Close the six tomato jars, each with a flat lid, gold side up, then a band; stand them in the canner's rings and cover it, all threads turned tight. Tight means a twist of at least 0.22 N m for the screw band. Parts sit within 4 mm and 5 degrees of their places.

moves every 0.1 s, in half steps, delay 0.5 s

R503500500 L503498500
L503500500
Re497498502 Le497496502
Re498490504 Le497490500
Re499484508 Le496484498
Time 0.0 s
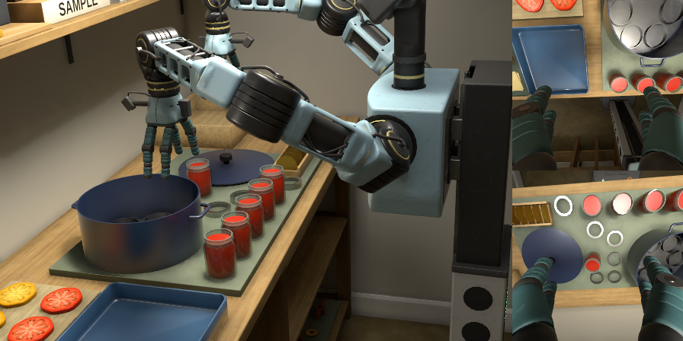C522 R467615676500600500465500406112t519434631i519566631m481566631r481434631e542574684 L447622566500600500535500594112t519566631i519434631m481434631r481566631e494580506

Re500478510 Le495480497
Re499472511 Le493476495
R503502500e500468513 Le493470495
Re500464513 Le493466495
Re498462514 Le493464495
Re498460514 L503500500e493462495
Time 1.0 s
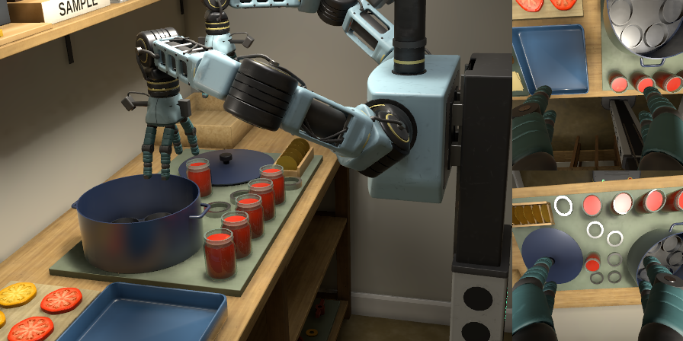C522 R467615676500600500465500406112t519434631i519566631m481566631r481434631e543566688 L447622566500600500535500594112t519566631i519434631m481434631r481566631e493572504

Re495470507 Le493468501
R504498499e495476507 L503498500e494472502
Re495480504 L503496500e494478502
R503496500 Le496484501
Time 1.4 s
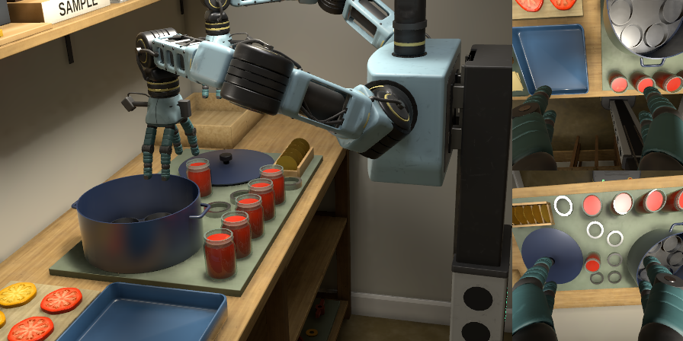C522 R467615676500600500465500406112t519434631i519566631m481566631r481434631e543559690 L447622566500600500535500594112t519566631i519434631m481434631r481566631e492566503

hold
hold
hold
R507500505t500501500i500499500m500499500r500501500 L505498503501502502500t500499500i500501500m500501500r500499500
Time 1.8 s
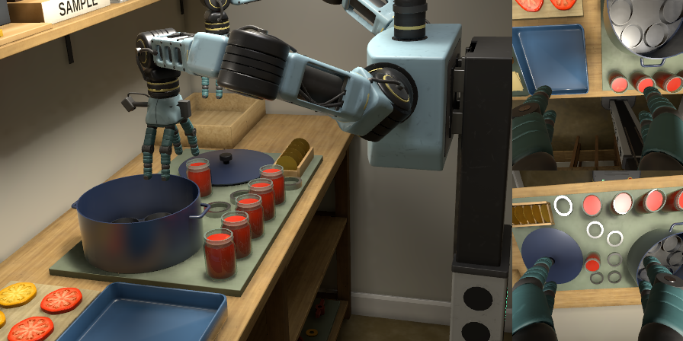C522 R468615676500600500465500406112t519434631i519566631m481566631r481434631e543555691 L447622566500600500535500594112t519566631i519434631m481434631r481566631e491561503

R523514525t500512500i500488500m500488500r500512500e515518529 L515502529503512508500t500488500i500512500m500512500r500488500e491508505
R541530555498500501500e535528551 L529506559507526512500e486510511
R562548588497498502500t500511500i500489500m500489500r500511500e558548576 L544512598512544518500t500489500i500511500m500511500r500489500e480504526
R578560614t500510499i500490499m500490499r500510499e576554583 L555516625516556523500t500489500i500511500m500511500r500489500e478496540
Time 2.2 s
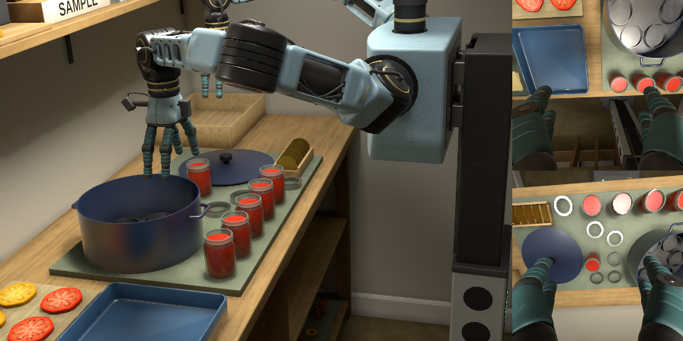C522 R467615676500600500465500406112t519434631i519566631m481566631r481434631e543553691 L447622566500600500535500594112t519566631i519434631m481434631r481566631e491560503

R585568627496498501500t500511500i500489500m500489500r500510500e585564581 L561518641518562526500t500489500i500511500m500511500r500489500e476492550
R589570628497498500500t500511500i500489500m500489500r500511500e590568572 L564518646524564527500t500489500i500511500m500511500r500489500e474492557
R589572628497498500500t500512500i500489500m500489500r500511500 L563520644527566524500t500500499i500501500m500501500r500499500e473498560
R589572626498498501500t500512500i500489500m500489500r500511500e588572550 L562522642529568520500t500490499i500515499m500515499r500485499e471502564
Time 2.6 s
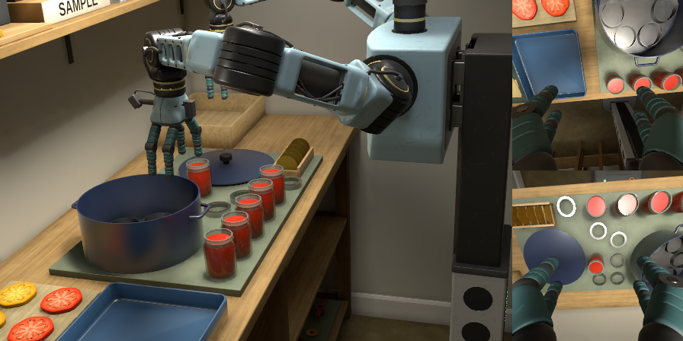C522 R473620685500600499465499406091t519447631i519554632m481554632r481446632e548557698 L451623575494600504549499587092t519554631i519446631m481446631r481554631e489561504

R589572626498498501500t500512500i500489500m500489500r500511500e584566538 L562522642531568519500t500497500i500504500m500504500r500496500
R588572627498498501500t500512500i500489500m500489500r500511500 L562522642534568517500
R589572628t500512500i500488500m500488500r500512500 L562522642534566514500
R589572628497498500500t500512500i500488500m500488500r500512500 L560520644536566510500
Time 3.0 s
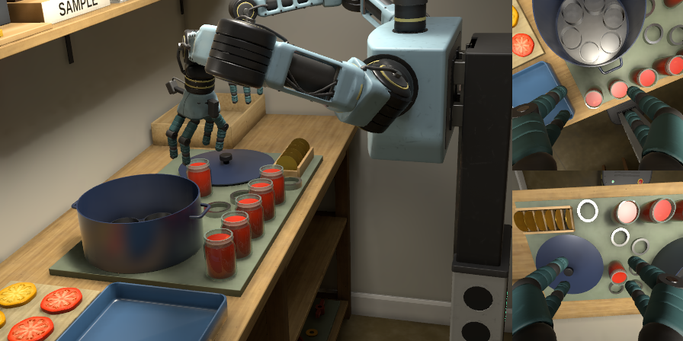C522 R486630703499600497467497406069t519458631i519543631m481543631r481456631e563568711 L459626597484597518574500568072t519543631i519455631m481455631r481545631e485560513

R588570627t500513500i500487500m500487500r500513500 L557522643536566507500e468552579
R587568623498498501500t500506500i500487500m500487500r500513500 L556522642537566504500e472560584
R575560607500498500500t500505500i500494500m500494500r500506500 L555522640538566503500e475576584
R560546585i500494500m500494500r500506500 L554520639538564500500e480592587
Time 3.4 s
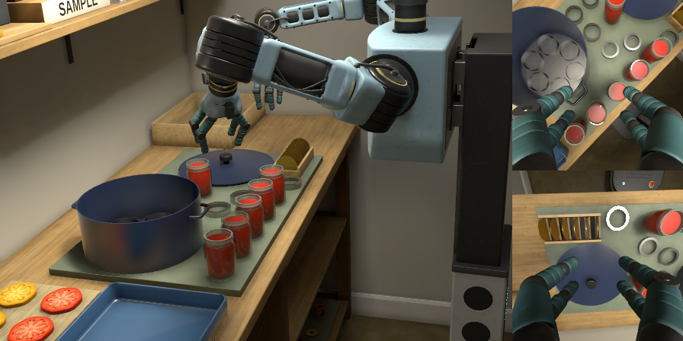C522 R502644727498600495468494405038t519475631i519530632m481530632r481470632e577578717 L470630624487590542595499531064t519540631i519460631m481460631r481540631e481562524

R537528553t500508498i500491497m500491497r500509497 L546518619534556498500e487594577
R519512524t500501499i500498499m500498499r500502499e498510501 L536514594528544496500
Ri500499500m500499500r500501500 L522508557519528498500
Rt500497501 L513504526
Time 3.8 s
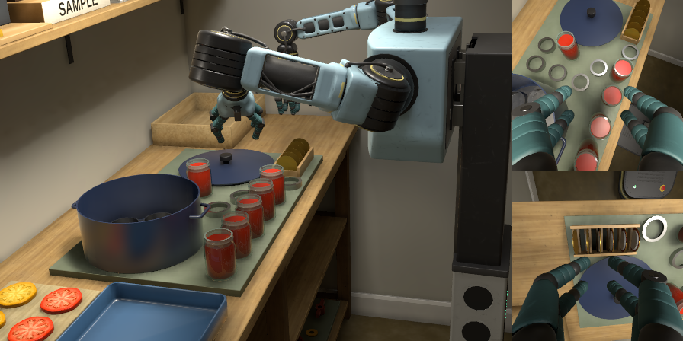C522 R514654745498600493469492405018t519483631i519518632m481518632r481482632e584584718 L479633645502582558600499499065t519540631i519459631m481460631r481541631e476570538

R502496496
hold
hold
hold
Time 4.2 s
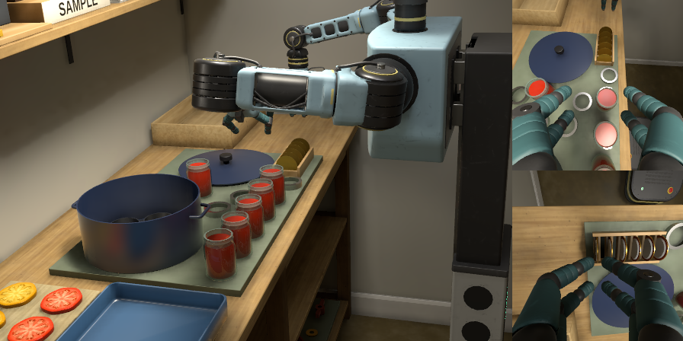C522 R519658752498600493469493405010t519487630i519514630m481514630r481486630e585586718 L486636662520572567596499471065t519540631i519459631m481459631r481541631e474584549

hold
hold
hold
hold
hold
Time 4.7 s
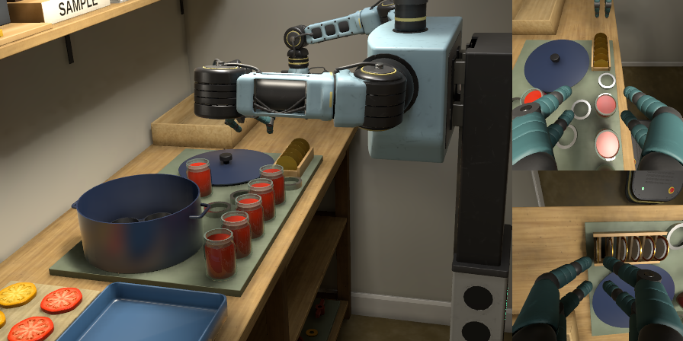C522 R519658752498600493469493405013t519485631i519515631m481515631r481485631e585586718 L486636664522570568595500469065t519540631i519459631m481459631r481541631e474585550

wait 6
R502496493 L503498495
hold
hold
hold
hold
R503532500497500502500 L500498497
R501568502494500502500
R500600500494500502500
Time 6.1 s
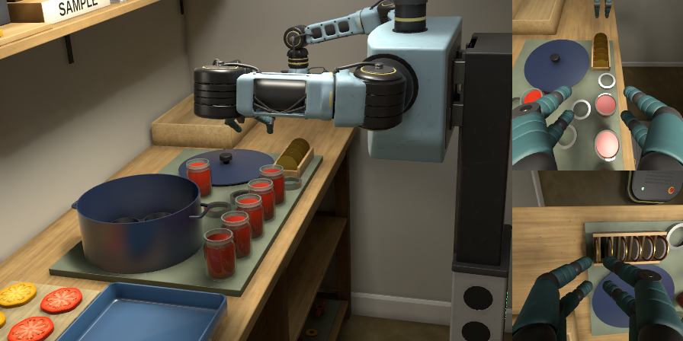C522 R519658751498600494469493405013t519485631i519515631m481515631r481485631e585586718 L487636663522570568595500469065t519540631i519459631m481459631r481541631e474585550

R498610494
R498598491
R500576490
R502544493
R502520493
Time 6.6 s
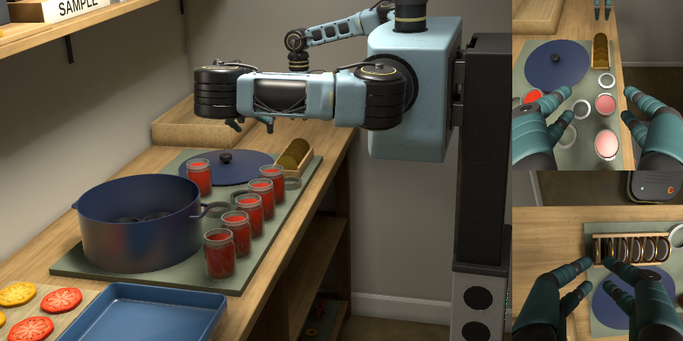C522 R519664752497600491469491405013t519485631i519515631m481515631r481485631e582588718 L487636663522570568595500469065t519540631i519459631m481459631r481541631e474585550

L502498496
hold
hold
Rt500505500i500495500m500495500r500505500
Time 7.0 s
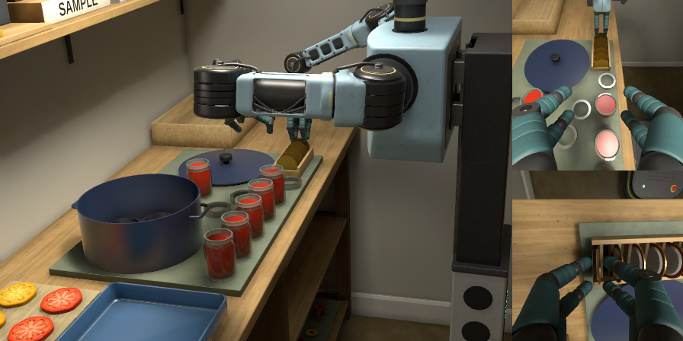C522 R518679751497599490469490405013t519485631i519515631m481515631r481485631e577592717 L486636663522570568595500469065t519540631i519459631m481459631r481541631e474585550

hold
Rt500506500i500495500m500495500r500506500
Rt500506500i500494500m500494500r500506500
Rt500506500i500494500m500494500r500506500
Rt500501499i500498499m500498499r500502499
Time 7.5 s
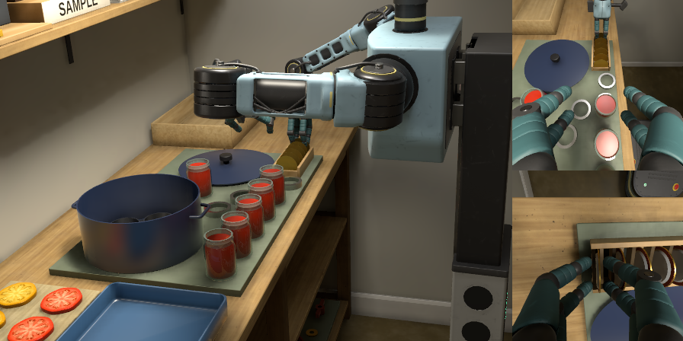C522 R518681751497599490469490405012t519486631i519514631m481514631r481486631e577592717 L487636663522570568595500469065t519540631i519459631m481459631r481541631e474585550

Rt500504498i500493497m500494497r500506497
Rt500507496i500488494m500489494r500511494
Rt500509495i500486493m500487493r500513493
hold
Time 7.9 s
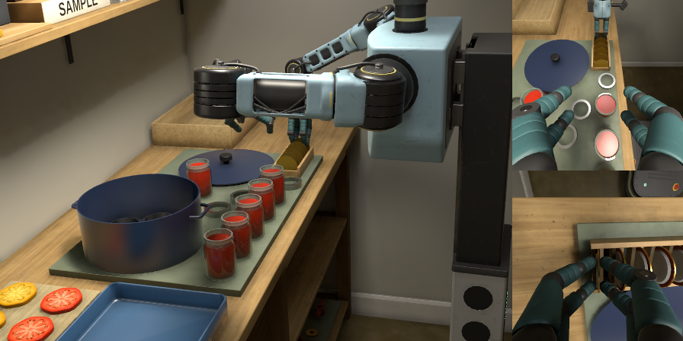C522 R518681751497599490469490405001t519492632i519509632m481509632r481491632e577592717 L487636663522570568595500469065t519540631i519459631m481459631r481541631e474585550

Rt500508496r500512494
Ri500488494
R502492499
R502468499
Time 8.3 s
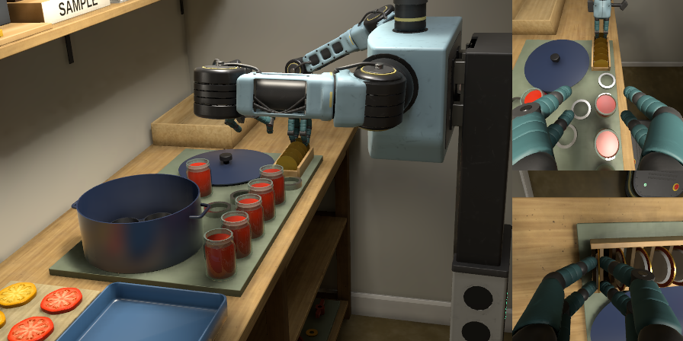C522 R518681751497599490469490405000t519493631i519508631m481508631r481493631e577592717 L486636663522570568595500469065t519540631i519459631m481459631r481541631e474585550

R500434497
R502394496
R500370490498500501500
R490368465491500502500
R478384433482500504500
R465418398473500508500
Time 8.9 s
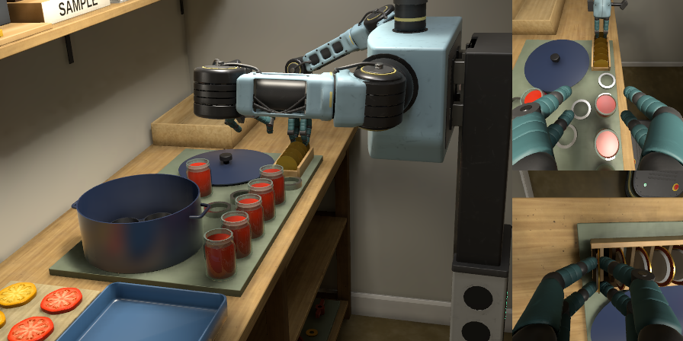C522 R518677751497599491469490405000t519493630i519508631m481508631r481493631e579591718 L486636663522570568595500469065t519540631i519459631m481459631r481541631e474585550

R456448374467498510500
R451468360463498511500
R448478355460498511500
R449480352460500511500
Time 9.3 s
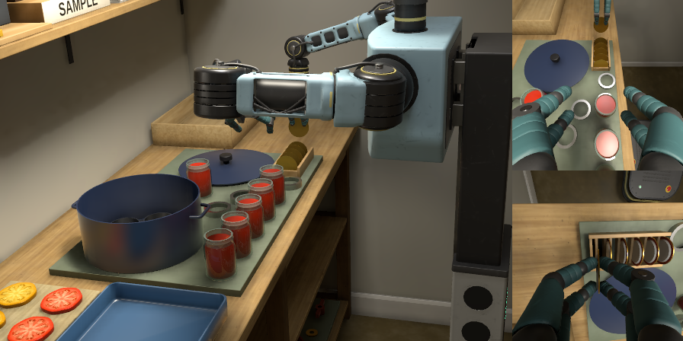C522 R517657747495599487469487406000t519493630i519508631m481508631r481493631e585587718 L487636663522570568595500469065t519540631i519459631m481459631r481541631e474585550

R448482350459500512500
R448480350459500512500
R449480352459500512500
R449480352462500513500e468498498
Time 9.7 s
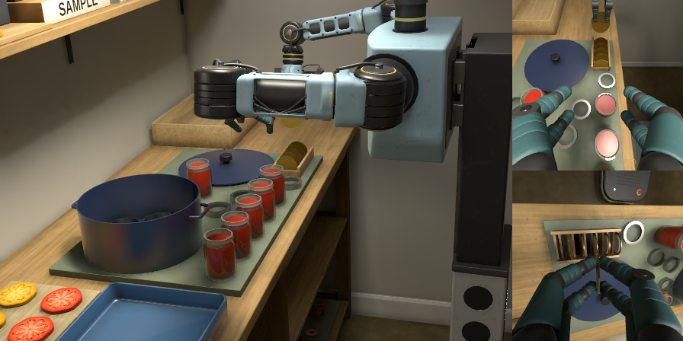C522 R509650726490595470471468410000t519493630i519508631m481508631r481493631e586586718 L486636663522570568595500469065t519540631i519459631m481459631r481541631e474585550

R451482358462500513500
R457484376466500512500
R466488399472500510500
R479492435
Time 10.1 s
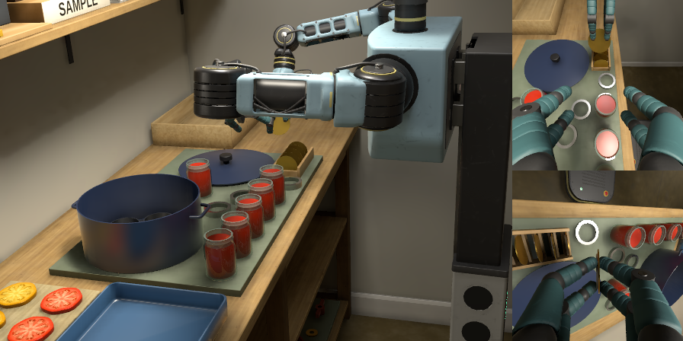C522 R501648705485587453474450417000t519493630i519508631m481508631r481493631e584587718 L487636663522570568595500469065t519540631i519459631m481459631r481541631e474585550

hold
R497496487496502501500
R501498494
hold
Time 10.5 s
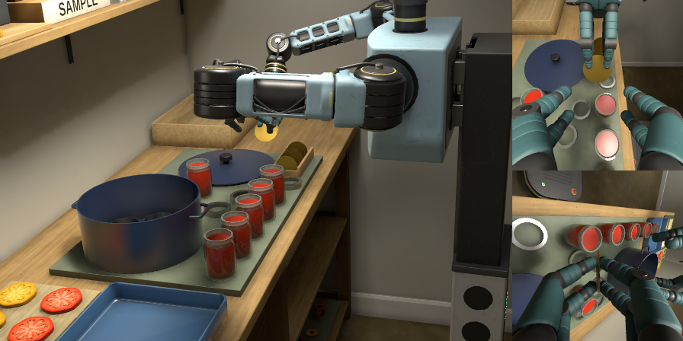C522 R492644681479574435478432430000t519493630i519508631m481508631r481493631e579587718 L486636663522570568595500469065t519540631i519459631m481459631r481541631e474585550

hold
hold
L504516512
L508532529502500499500
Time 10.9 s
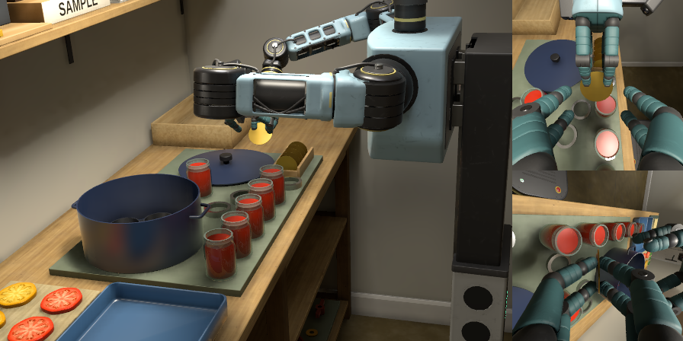C522 R491644677478571433479429433000t519493630i519508631m481508631r481493631e578587718 L487636663522570568595500469065t519540631i519459631m481459631r481541631e474585550

L514546543
L514548547503500500500
L513542538503500500500
L511530527
L508518514
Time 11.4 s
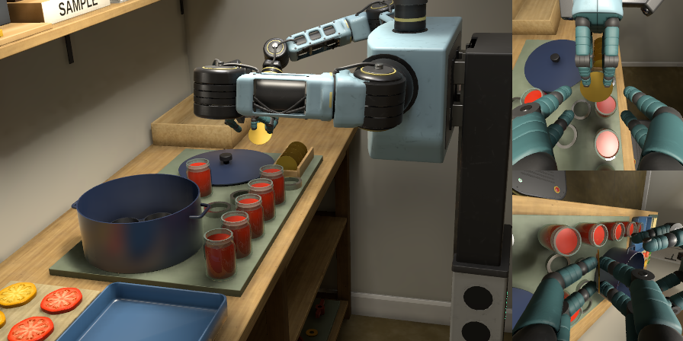C522 R491644677478570433478429433000t519493630i519508631m481508631r481493631e578587718 L487637664522570568595500469065t519540631i519459631m481459631r481541631e475586552

hold
L502502499
hold
hold
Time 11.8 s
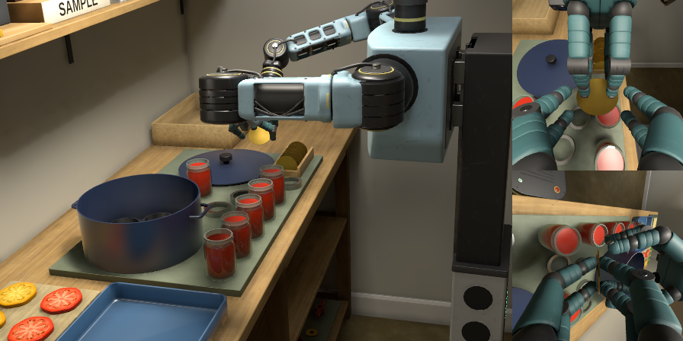C522 R491644678478570432478429433000t519493630i519508631m481508631r481493631e578587718 L489645672522570568595500469065t519540631i519459631m481459631r481541631e477592559

hold
Rt500507497i500487493 Lt500495500i500509500m500509500r500491500
L502496496
Lt500495500i500504500m500504500r500496500
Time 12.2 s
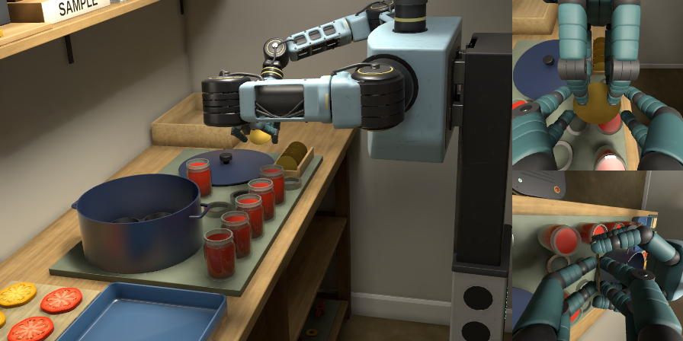C522 R491644677478570432478429433000t519493630i519508631m481508631r481493631e578587718 L489646673522569569595500469065t519540631i519459631m481459631r481541631e477592560

Lt500495500i500505500m500505500r500495500
Lt500499500i500502500m500502500r500498500
Lt500499499i500505499m500505499r500495499
Li500504499r500496499
Lt500499500
hold
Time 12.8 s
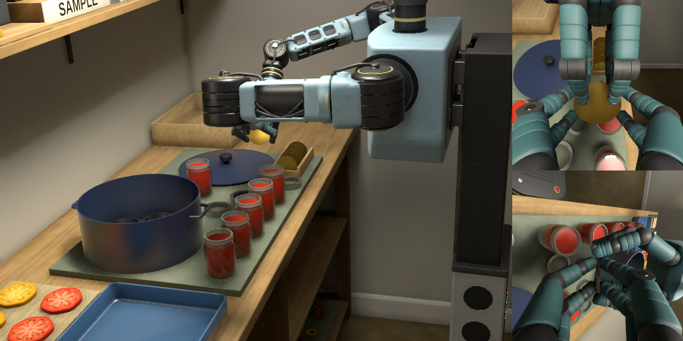C522 R491644677478570432478429433000t519493630i519508630m481508631r481493631e578587718 L489646673522569569595500469054t519536631i519466632m481466632r481534632e477592560

hold
Rt500504499i500493498m500494498r500506498
Rt500501500i500501500m500499500r500501500
Rt500498500i500502500m500502500r500498500
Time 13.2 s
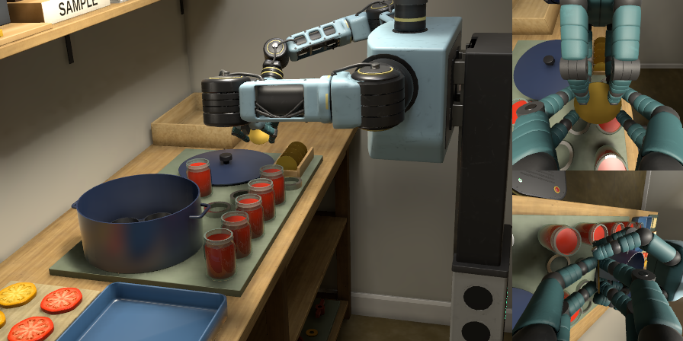C522 R491644677478570432478429433000t519493630i519508630m481508631r481493631e578587717 L489646673522569569595500469050t519534631i519467631m481467631r481533631e477592560

Rt500496500i500504500m500504500r500496500
Rt500496499i500504499m500504499r500496499
Rt500497500
Rt500498500i500502500m500502500r500497500
Rt500498500
R506486511i500501501m500501501
R513464533t500499500
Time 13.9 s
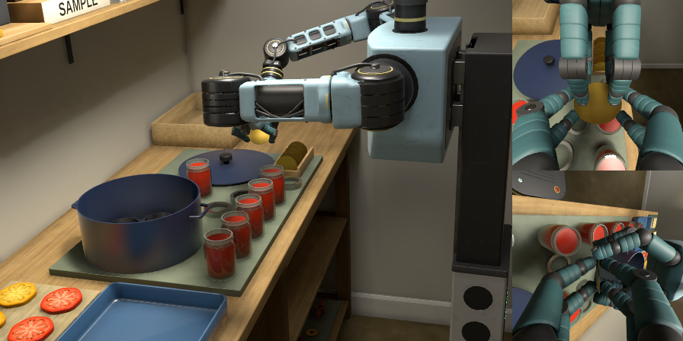C522 R491644677478570432478429433005t519490631i519511631m481511631r481490631e578587717 L489646673522569569595500469050t519534631i519467631m481467631r481533631e477592560

R524442565506500498500m500501500r500499500
R536428597512500496500
R547436621525500493500 L498500481496500501500
R554458636537498489500 L489504450488500504500e491480476
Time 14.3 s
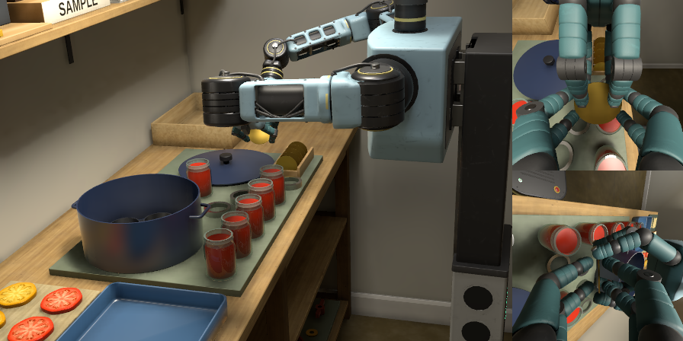C522 R491644678478570432478429433011t519487630i519513631m481513631r481487631e578587718 L489646673522569569595500469050t519534631i519468631m481468631r481533631e477592560

R557486643549498484500e510488500 L479508412479500506500e486464450
R559508645553500481500e512488498 L470510376472500510500
R559530645555500482500 L464514352465500510500
R558550640555500482500 L461514342462500513500
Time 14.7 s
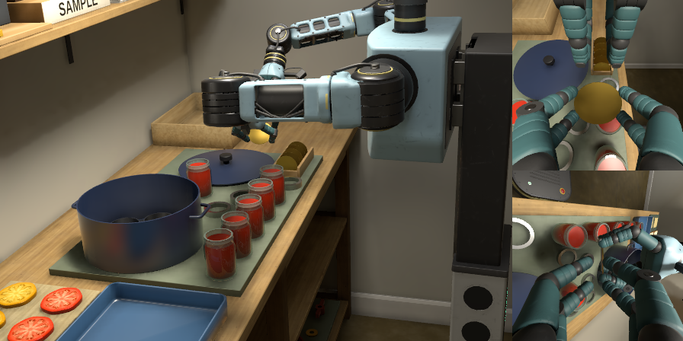C522 R497633694479576438477435428012t519486631i519514631m481514631r481486631e583586718 L489646672522570568595500469050t519534631i519468631m481468631r481533631e477592560

R555574630550500483500 L462516339460500511500
R550594618546500484500 L462516339460500511500e503464413
R544602600540500486500 L463518338460500511500e508466417
R535592579533500490500 L462518339460500511500e512470419
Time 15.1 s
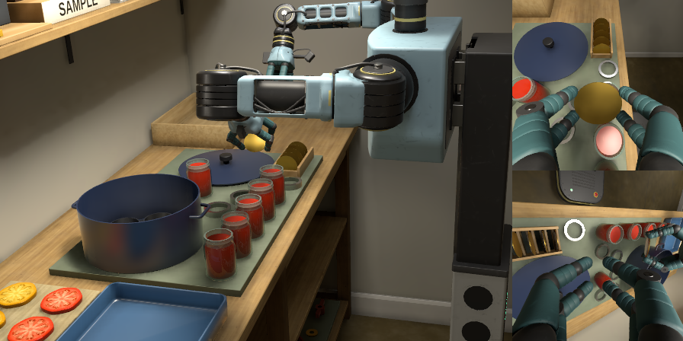C522 R506635719487591462472460413012t519486631i519514631m481514631r481486631e587584718 L484648653518581557595500469050t519534631i519468631m481468631r481533631e474585549

R525568554525500493500 L463518338459500512500e516474424
R514538530 L460516337459500512500e518480427
L460516337459500512500e522478429
L462518339460500511500e525482432
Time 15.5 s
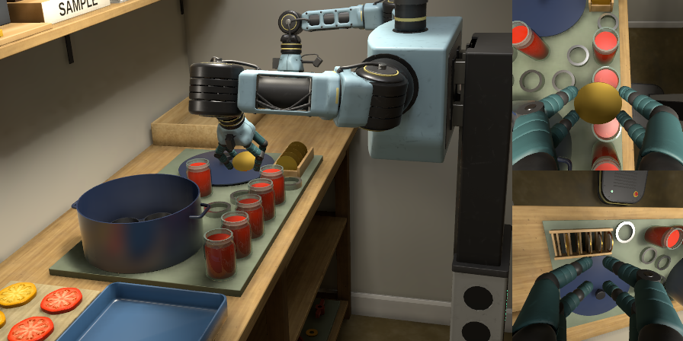C522 R514650738495599484470484406011t519486631i519514631m481514631r481486631e587586718 L477652627512592539595501470050t519534631i519468631m481468631r481533631e474579534

L466516351462500510500
L472514374468500508500
L479510409477500506500
L489506447485500504500
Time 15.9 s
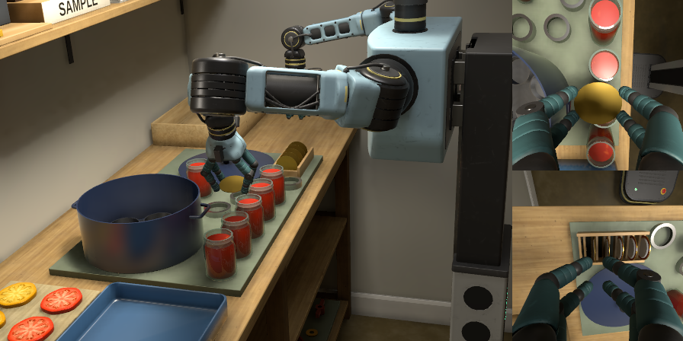C522 R516657744498600492470492405011t519486631i519514631m481514631r481486631e587587718 L470655600505598518595501470050t519534631i519468631m481468631r481533631e477575520

hold
hold
hold
hold
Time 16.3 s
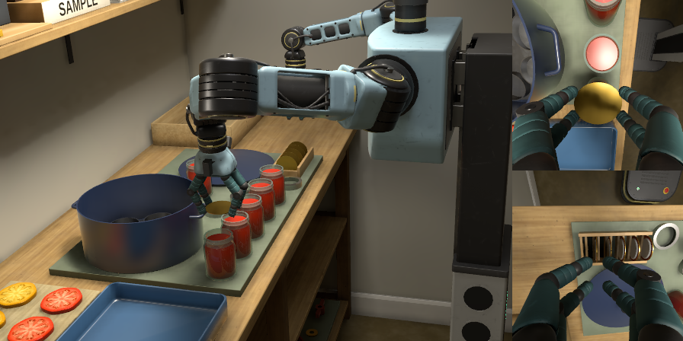C522 R516657744497600493470492405011t519486631i519514631m481514631r481486631e587587718 L466657582501600504595500470050t519534631i519468631m481468631r481533631e481574511

R503534498 L500530497503500498500
R503570500498500501500 L500558497503500495500e490542503
R502604499 L500570497503500495500
R499614496 L499558498
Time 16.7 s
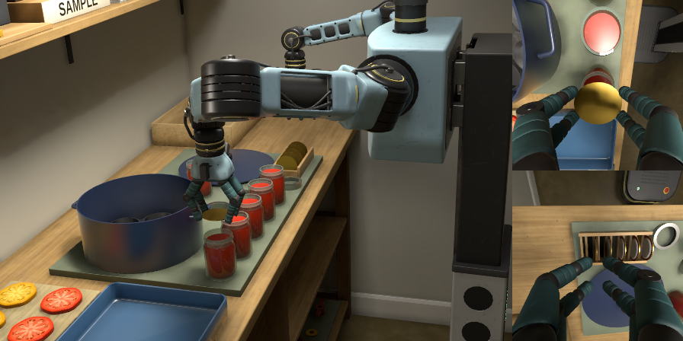C522 R516657744498600493470492405011t519486631i519514631m481514631r481486631e587587718 L465657580500600500595500469050t519534631i519468631m481468631r481533631e481574510

R501600492e464516500 L500536497
R503578490
R502546493 L503504498
hold
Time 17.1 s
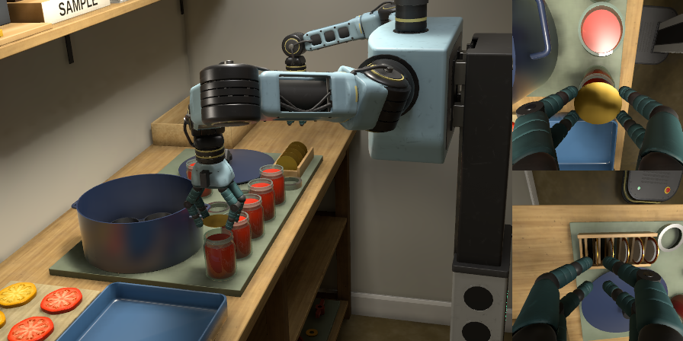C522 R516666744497600492470491405011t519486631i519514631m481514631r481486631e584589718 L465664580502600501595498469050t519534631i519468631m481468631r481533631e480579510

hold
R502500496500500500500
hold
R503498498
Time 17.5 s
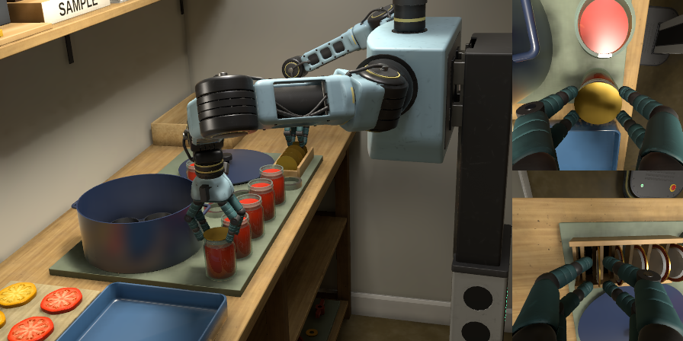C522 R516681743497600492470491405011t519486631i519514631m481514631r481486631e579592718 L465669580503600502595498469050t519534631i519468631m481468631r481533631e480581511

Rt500504500i500495500m500495500r500504500 Li500501500m500501500r500498500
Lt500501500i500501500m500501500r500501500
Ri500495500 Lt500502500i500498500m500498500r500502500
Rt500504500i500495500m500495500r500504500 Lt500505500i500496500m500496500r500504500
Rt500504500i500495500m500495500r500504500 Lt500506500i500492500m500492500r500507500
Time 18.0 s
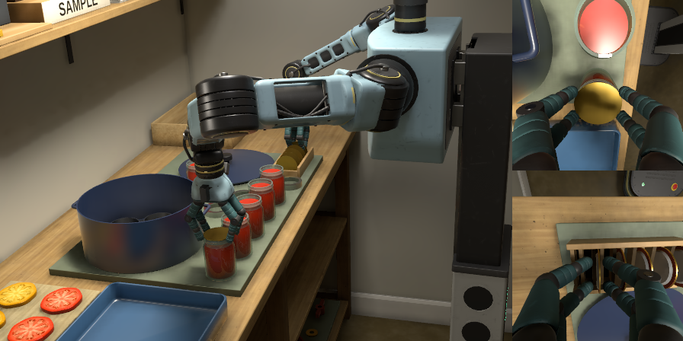C522 R516682743497600492470491405011t519486631i519514631m481514631r481486631e579592718 L465669580503600502595498469050t519534631i519468631m481468631r481533631e480581511

Ri500499499m500495500r500504500 Lm500492500r500506500
Rt500501500i500497499m500498499r500501500 Lm500495500r500504500
Rt500503498i500492496m500493496r500505497 Li500498500m500498500
Rt500506497i500486494m500488494r500510495
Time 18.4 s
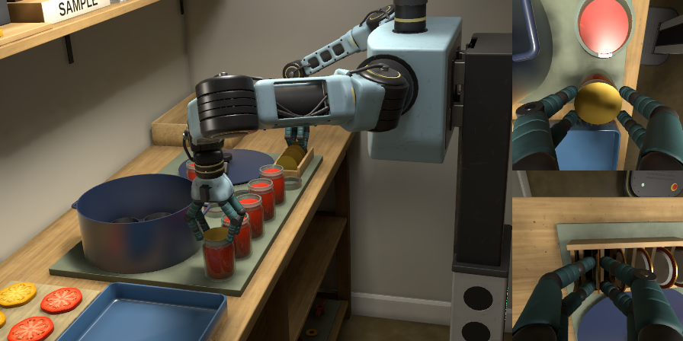C522 R516682743497600492470491405002t519491631i519509632m481509631r481490631e579592718 L465669580502600502595498469055t519537631i519465631m481465631r481536631e480581511

Rt500508496i500485493m500487493r500512494
Ri500487494
hold
Rm500488495
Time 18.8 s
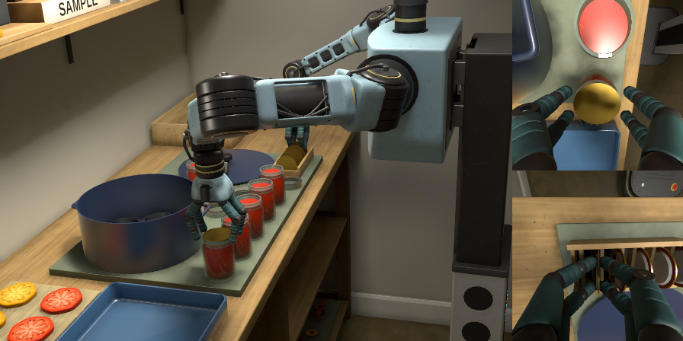C522 R516682743497600492470491405000t519492631i519508631m481508631r481492631e579592718 L465669580503600502595498469065t519541631i519460631m481459631r481540631e480581511

hold
R502478499 L502480499
R502446499 L502446503503500500500
R500404497 L507412522507500499500
R501368494 L517390550515500496500
R495352478494500502500 L526398587522500493500e494470525
R484354454487500503500 L533422619531500491500e484478548
R472382420477500506500 L537448644537500489500e477490564
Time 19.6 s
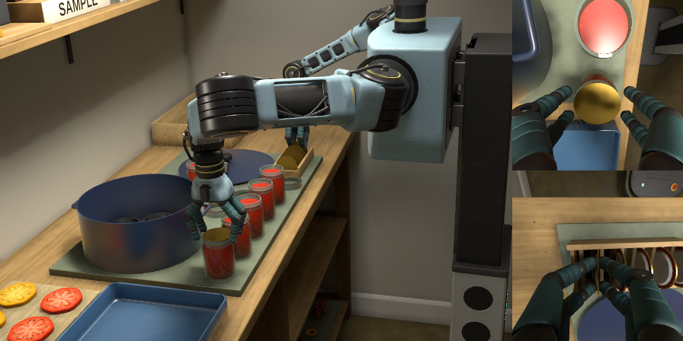C522 R516680743497600492470491405000t519492630i519507631m481507631r481492630e580591718 L465667580502600502595498469065t519541631i519460631m481459631r481540631e480580510

R458424385466500509500 L540464657541500488500e474504574
R448458360459500512500 L541470661543500486500e474516577
R444480345454500513500 L544472662544500488500e477522580
R443486341453500514500 L543470660544500488500e481524582
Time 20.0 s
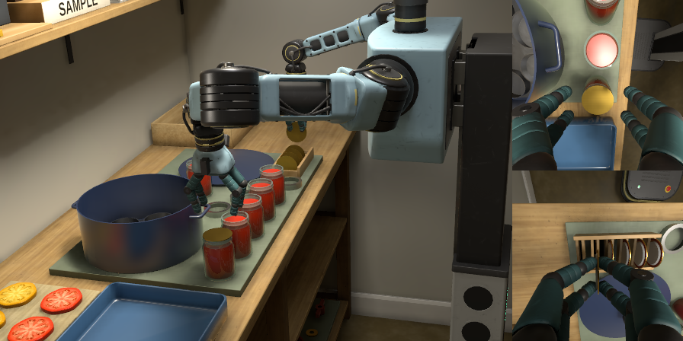C522 R515657741496599490470489405000t519492630i519507631m481507631r481492630e587587718 L468650592505599512595499469065t519541631i519460631m481459631r481540631e480575512

R444488340450500514500 L543470660546500487500e484530586
R444488340451500516500 L543472660546500487500e490530590
R444490340451500516500 L543472660544498488500e494540592
R447490353456500515500 L541474649541498490500e499538585
